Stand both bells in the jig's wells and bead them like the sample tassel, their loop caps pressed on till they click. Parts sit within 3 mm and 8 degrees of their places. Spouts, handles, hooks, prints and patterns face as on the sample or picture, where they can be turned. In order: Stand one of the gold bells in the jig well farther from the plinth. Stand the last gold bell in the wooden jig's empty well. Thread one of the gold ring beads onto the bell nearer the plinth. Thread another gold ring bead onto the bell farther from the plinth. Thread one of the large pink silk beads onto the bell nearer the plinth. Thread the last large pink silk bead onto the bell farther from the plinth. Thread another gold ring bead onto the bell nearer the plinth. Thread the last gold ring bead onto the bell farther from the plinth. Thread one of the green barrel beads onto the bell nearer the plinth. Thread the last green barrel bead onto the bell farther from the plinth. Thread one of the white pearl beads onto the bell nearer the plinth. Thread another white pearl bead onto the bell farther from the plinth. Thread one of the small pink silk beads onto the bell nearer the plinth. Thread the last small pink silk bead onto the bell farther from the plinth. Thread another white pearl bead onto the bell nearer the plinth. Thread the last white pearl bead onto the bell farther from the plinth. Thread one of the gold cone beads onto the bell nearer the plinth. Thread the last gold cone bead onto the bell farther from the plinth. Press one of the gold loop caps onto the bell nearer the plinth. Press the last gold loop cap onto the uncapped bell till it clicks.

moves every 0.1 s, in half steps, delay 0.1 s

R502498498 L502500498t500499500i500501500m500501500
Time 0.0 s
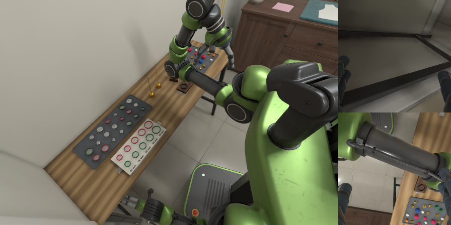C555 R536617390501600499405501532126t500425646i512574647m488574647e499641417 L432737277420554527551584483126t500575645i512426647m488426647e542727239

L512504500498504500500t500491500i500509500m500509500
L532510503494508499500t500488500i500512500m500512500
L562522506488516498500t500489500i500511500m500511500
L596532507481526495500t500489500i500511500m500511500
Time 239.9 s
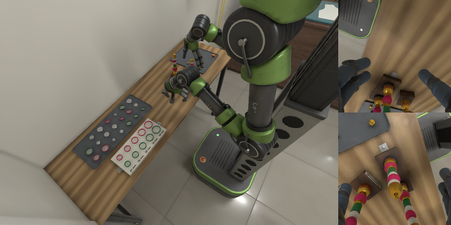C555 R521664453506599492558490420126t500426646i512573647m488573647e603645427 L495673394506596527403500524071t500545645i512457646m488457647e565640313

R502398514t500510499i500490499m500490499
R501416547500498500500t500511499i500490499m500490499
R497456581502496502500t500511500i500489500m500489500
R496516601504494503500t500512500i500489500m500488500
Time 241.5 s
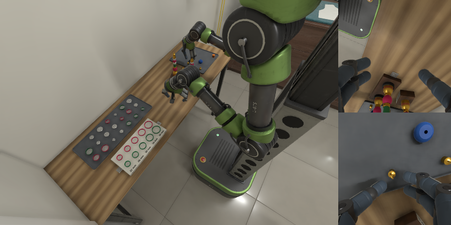C555 R519690492501600499566499425023t500480645i512520647m488520647e601645431 L495673394506596526403500524071t500545645i512457646m488457647e565640313

R502502500t500509497i500493498m500493498
Rt500501500i500499500m500499500
Rt500505498i500496499m500496499
R500502498t500496502i500502501m500502501
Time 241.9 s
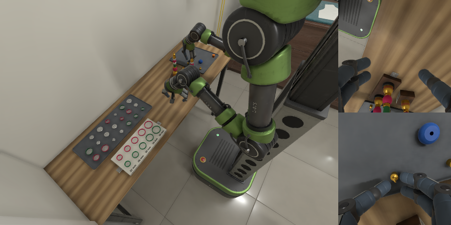C555 R519691492500600500566500425012t500486644i512516645m488515645e601645431 L495673394506596527403500524071t500545645i512457646m488457647e565640313

R500512502t500502500i500498500m500498500
R497524504t500497502i500500501m500501501
R497534504t500498501i500500501
R500536502t500502501i500498501m500498501
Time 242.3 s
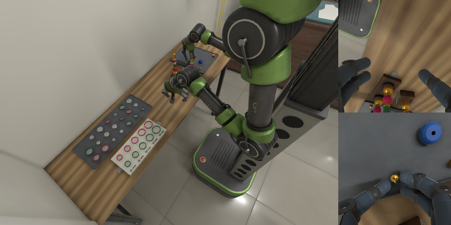C555 R519693493500600500566500425012t500486645i512515646m488515646e601645431 L495673394506596526403500524071t500545645i512457646m488457647e565640313

R500530500t500504500i500495500m500496500
R502518500t500505500m500495500
Rt500501499i500498499m500499499
Rt500501500i500499500m500499500
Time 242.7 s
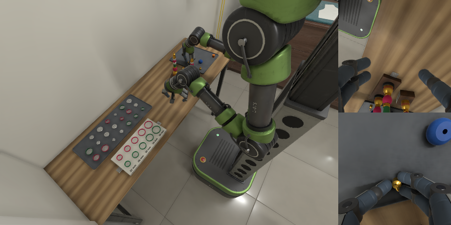C555 R518698493500600500566500425007t500488645i512512647m488513647e601645431 L495673394506596526403500524071t500545645i512457646m488457647e565640313

Rt500502500m500499500
Rt500502500
Ri500499500
hold
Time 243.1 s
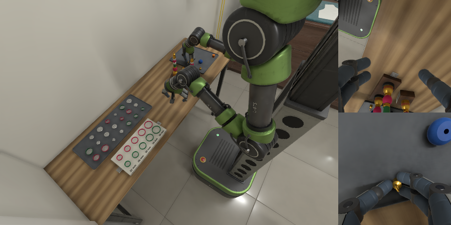C555 R518698493500600500566500425006t500489645i512512647m488512647e601645431 L495673394506596527403500524071t500545645i512457646m488457647e565640313

R502498498
R501480494 L508496503502494500500
R500456488 L511490508504484499500
R495426467500496500500i500498499m500498499 L520484513508472499500
R493404442500492500500 L525480520510462500500
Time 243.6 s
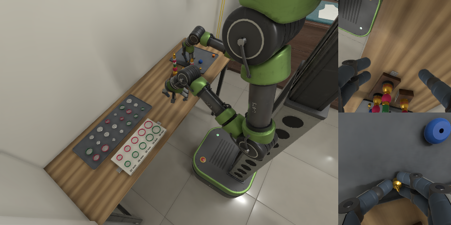C555 R518694492500600500566500425006t500489645i512512647m488512647e601645431 L496672395505596528402500520071t500545645i512457646m488457647e565640312

R487392419500488500500 L530474525516456503500
R485386404500486500500i500499500 L535470532519456505500
R482388396500484500500 L537468534525456510500
R483388392500484500500 L537470534528460515500
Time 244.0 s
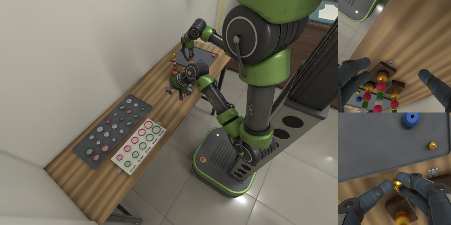C555 R516678481500600500570500429006t500489645i512511646m488512646e602645430 L500669399497593536400498498071t500545645i512457646m488457647e561639308

R483390390498484500500 L537472532532462517500
R484392388498484500500 L536472530536466518500
R482398386498484500500 L536472530540472519500
R481406379498482500500 L534474528543476521500
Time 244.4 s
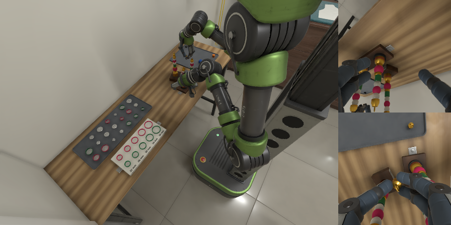C555 R513662464500600501576501435006t500489645i512511647m488512646e600645429 L505664404481586548403491477071t500545645i512456646m488457647e554638301

R478424371498484500500 L534476528545482521500
R479446367498486500500 L532476527547486520500
R481468381500488500500 L530476525547490520500
R485484404500490500500 L530476525550494518500
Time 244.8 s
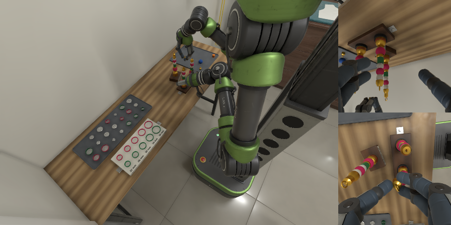C555 R509650445500600500581500442006t500489645i512511647m488512646e594644428 L510660409466570564407488464071t500545645i512456646m488457647e544636295

R491494440 L529480523550498518500
L528480525550502516500
L528480525550506514500
R503498496498500500500 L528480525551508512500
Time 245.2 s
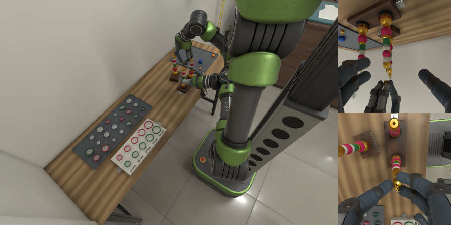C555 R507649436500600501583501445006t500489645i512511647m488512646e592644426 L514657413460548578409489460071t500545645i512456646m488457647e536634292

L526482525551512510500
L525484522551516508500
L521486520550518506500
L520488517546520505500
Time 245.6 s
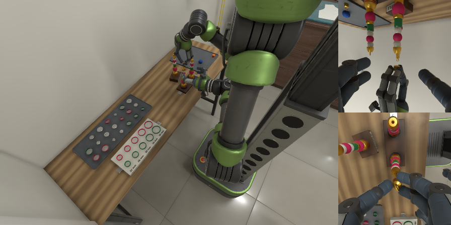C555 R507649435500600500583500444006t500489645i512511647m488512646e592644426 L517653417463523590407494463071t500545645i512456646m488457647e531633291

L518490513538516504500
L515492510530514503500
L511494508
R502500500
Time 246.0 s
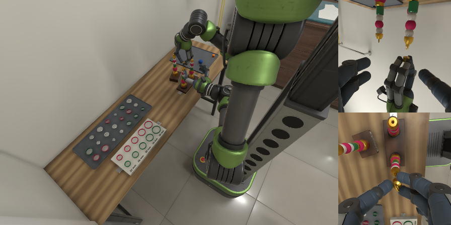C555 R507649435500600500583500444006t500489645i512511647m488512646e592644426 L520651419471503596404499471071t500545645i512456646m488457647e532632290

L504498501504502501500
hold
hold
hold
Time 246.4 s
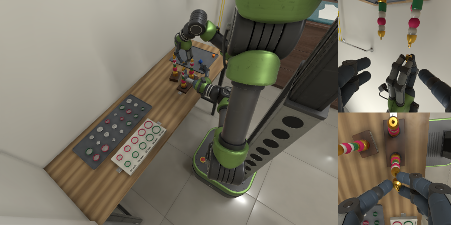C555 R507649435500600500583500444006t500489645i512511647m488512646e592644426 L520651420472500596404500472071t500545645i512456646m488457647e532632290

R502512500 L500498510
R502524502 L501496520
R502530502 L500496528
R502528502 L499496532
R502524500 L499496532
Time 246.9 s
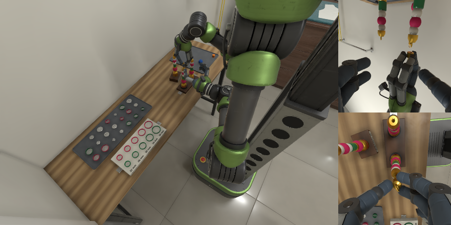C555 R507652435500600500583500444006t500489645i512511647m488512646e593644426 L520651422472500596404500472071t500545645i512456646m488457647e534633291

R502520500 L499496530
R502514500 L500498522
hold
hold
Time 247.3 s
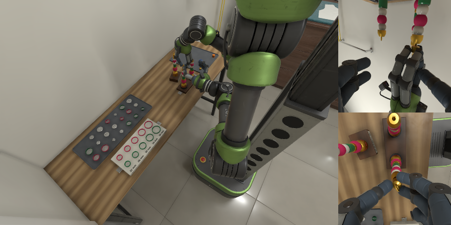C555 R507655436500600500583500445006t500489645i512511647m488512646e595644426 L519650427472500596404500472071t500545645i512456646m488457647e536635295

hold
hold
Rt500504498i500497499m500497499 L502498511
Rt500505498i500496499m500496499 L500498524
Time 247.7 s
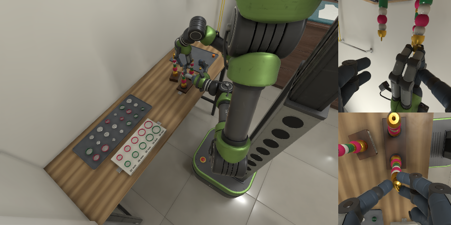C555 R507656436500600500583500444006t500489645i512511647m488512646e596644426 L519650427472500596404500472071t500545645i512456646m488457647e536636295

L500498538
L501498547
L501500547
L502500541
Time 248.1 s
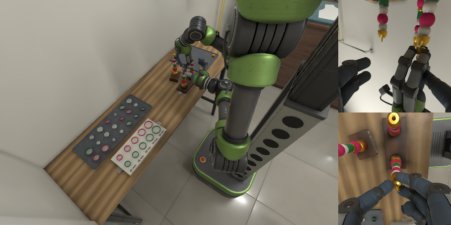C555 R507656436500600500583500445004t500490645i512511647m488511646e596644426 L519650432472500596404500472072t500545645i512456646m488457647e538637299

L502508527
L502514514
L503520507t500499500
L502524502
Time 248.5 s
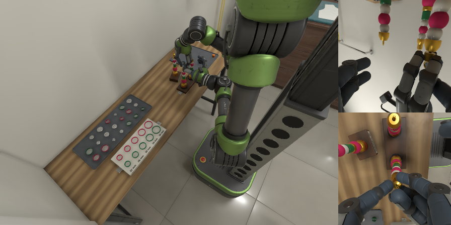C555 R507656436500600500583500445004t500490645i512511647m488511646e596644426 L519651437472500596404500472072t500546645i512456646m488457647e539639304

L502526500
L502530500t500498500
L502530500t500497501
L502524500
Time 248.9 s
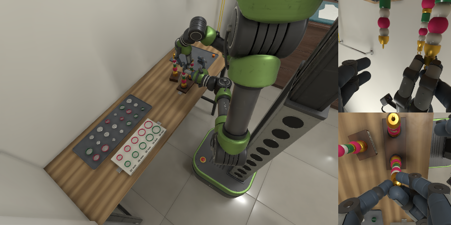C555 R508656436500600500583500445004t500490645i512510647m488511647e596644426 L519653437472499596404498472073t500546645i512456646m488457647e539640305

L500514498
L500500500t500496500
Rm500496498 L500488500t500495500
L500478498
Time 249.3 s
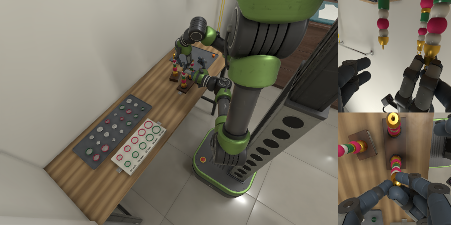C555 R508656436500600500583500445004t500489645i512510646m488511647e596644426 L519653437472499596404496472073t500547646i512456646m488457647e539640305

R500492498m500495498 L502478488t500496500
R502490498 L504482474
R502492498 L505490456502500498500t500497500
L507496442
